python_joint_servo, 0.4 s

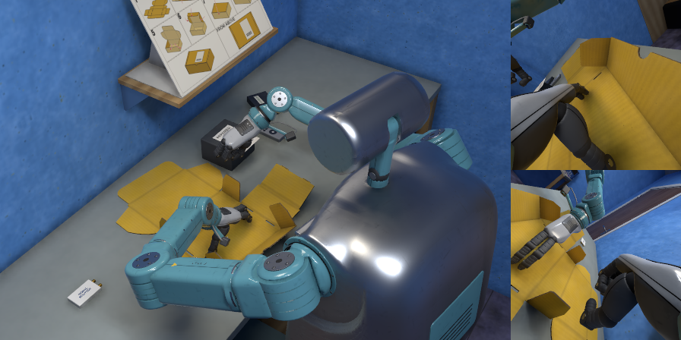R joints 55 26 -34 75 84 -66 -70, 598 -115 975, 34 26 -91, 6 95 29, 2, tips 17 22 106, 20 33 76, 6 43 74. L joints 72 24 -92 85 80 -41 -24, 472 -3 847, 5 -1 -100, -16 99 -2, 96, tips 14 37 105, 22 -130 107, 4 -130 108. Torso joints 333. Base. Camera -431 811 2138, 53 -54 -65, -71 -70 -1
right.servo_j([0.955, 0.448, -0.601, 1.301, 1.471, -1.150, -1.216])
right.gripper.move(0.002)
right.move_thumb(0.017, 0.022, 0.106)
right.move_index(0.020, 0.033, 0.076)
right.move_middle(0.006, 0.043, 0.074)
left.servo_j([1.251, 0.411, -1.598, 1.485, 1.401, -0.707, -0.418])
left.gripper.move(0.096)
left.move_thumb(0.014, 0.037, 0.105)
left.move_index(0.022, -0.130, 0.107)
left.move_middle(0.004, -0.130, 0.108)
torso.move(0.333)
base.move(0.000, 0.000, 0.000)

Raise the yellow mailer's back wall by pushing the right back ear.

right.servo_j([0.963, 0.260, -0.623, 0.947, 1.399, -0.941, -1.484])
right.move_thumb(0.016, 0.022, 0.106)
right.move_index(0.019, 0.033, 0.076)
right.move_middle(0.006, 0.044, 0.075)
left.servo_j([1.258, 0.376, -1.625, 1.443, 1.394, -0.756, -0.406])
left.move_thumb(0.016, 0.037, 0.104)
left.move_middle(0.005, -0.117, 0.116)
